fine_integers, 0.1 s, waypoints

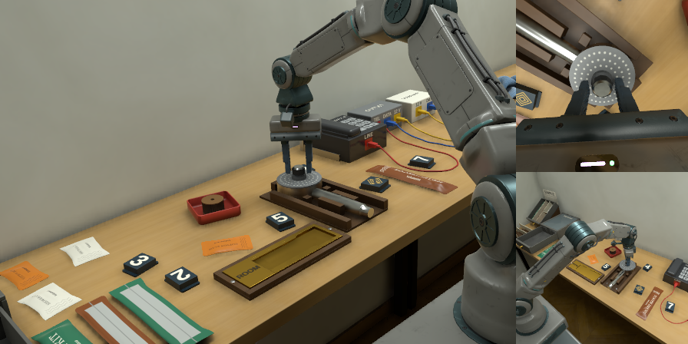R 663 -152 73, 0 -1 -100, 74 67 0, 37. Camera -254 667 571, 74 -56 -38, -63 -77 -8
66301,-15240,7298,12704,28628,-149,3702

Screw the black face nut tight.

66322,-15183,7255,12700,28655,-166,3702
